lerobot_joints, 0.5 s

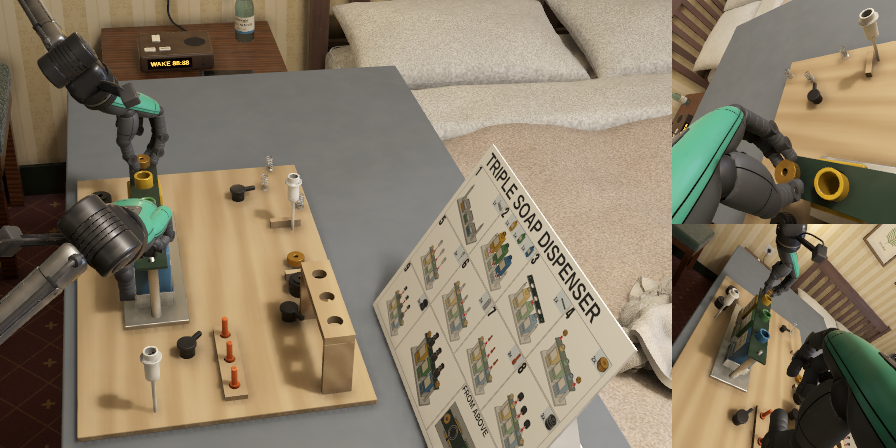R joints 66 72 -29 106 124 -78 -49, 476 -238 203, 13 26 -96, 17 94 28, 21, tips 16 21 106, 17 72 107, 6 43 75, -10 40 66, -22 39 59. L joints 147 35 -123 118 84 -84 115, 503 140 131, 0 -1 -100, -78 -63 1, 17, tips 16 -30 125, 23 -61 125, 6 -63 125, -10 -42 57, -21 -41 52. Torso joints 167. Base. Camera 483 -1174 902, 20 80 -56, 98 -22 4
{"right_j1.pos": 65.7, "right_j2.pos": 72.2, "right_j3.pos": -28.8, "right_j4.pos": 105.5, "right_j5.pos": 123.9, "right_j6.pos": -78.3, "right_j7.pos": -48.9, "right_grip.pos": 22, "right_thumb_x.pos": 16.4, "right_thumb_y.pos": 21.2, "right_thumb_z.pos": 106.1, "right_index_x.pos": 16.8, "right_index_y.pos": 72.1, "right_index_z.pos": 107.2, "right_middle_x.pos": 6.4, "right_middle_y.pos": 43.1, "right_middle_z.pos": 74.7, "right_ring_x.pos": -10.2, "right_ring_y.pos": 40.3, "right_ring_z.pos": 66.2, "right_little_x.pos": -21.8, "right_little_y.pos": 38.7, "right_little_z.pos": 59.3, "left_j1.pos": 146.8, "left_j2.pos": 35.2, "left_j3.pos": -123.5, "left_j4.pos": 118.4, "left_j5.pos": 84.4, "left_j6.pos": -83.8, "left_j7.pos": 114.7, "left_grip.pos": 18, "left_thumb_x.pos": 16.4, "left_thumb_y.pos": -30.2, "left_thumb_z.pos": 124.5, "left_index_x.pos": 22.9, "left_index_y.pos": -61.2, "left_index_z.pos": 124.6, "left_middle_x.pos": 5.7, "left_middle_y.pos": -62.8, "left_middle_z.pos": 125.3, "left_ring_x.pos": -9.8, "left_ring_y.pos": -41.5, "left_ring_z.pos": 57.1, "left_little_x.pos": -21.4, "left_little_y.pos": -40.8, "left_little_z.pos": 51.8, "t1.pos": 167.1, "forward.pos": 0.0, "left.pos": 0.0, "turn_left.pos": 0.0}

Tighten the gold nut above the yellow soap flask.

{"right_j1.pos": 65.7, "right_j2.pos": 72.1, "right_j3.pos": -28.9, "right_j4.pos": 105.5, "right_j5.pos": 123.8, "right_j6.pos": -78.2, "right_j7.pos": -48.8, "right_grip.pos": 22, "right_thumb_x.pos": 16.3, "right_thumb_y.pos": 21.5, "right_thumb_z.pos": 106.3, "right_index_x.pos": 16.8, "right_index_y.pos": 72.3, "right_index_z.pos": 107.3, "right_middle_x.pos": 6.5, "right_middle_y.pos": 43.1, "right_middle_z.pos": 74.8, "right_ring_x.pos": -9.8, "right_ring_y.pos": 40.2, "right_ring_z.pos": 66.1, "right_little_x.pos": -21.5, "right_little_y.pos": 38.7, "right_little_z.pos": 59.2, "left_j1.pos": 141.7, "left_j2.pos": 59.4, "left_j3.pos": -119.4, "left_j4.pos": 124.4, "left_j5.pos": 81.7, "left_j6.pos": -56.1, "left_j7.pos": 49.4, "left_grip.pos": 2, "left_thumb_x.pos": 15.2, "left_thumb_y.pos": -45.0, "left_thumb_z.pos": 120.3, "left_index_x.pos": 22.4, "left_index_y.pos": -55.8, "left_index_z.pos": 123.0, "left_middle_x.pos": 6.0, "left_middle_y.pos": -56.4, "left_middle_z.pos": 122.3, "left_ring_x.pos": -9.8, "left_ring_y.pos": -42.7, "left_ring_z.pos": 55.8, "left_little_x.pos": -21.5, "left_little_y.pos": -41.9, "left_little_z.pos": 50.6, "t1.pos": 167.5, "forward.pos": -0.1, "left.pos": -0.1, "turn_left.pos": 0.0}
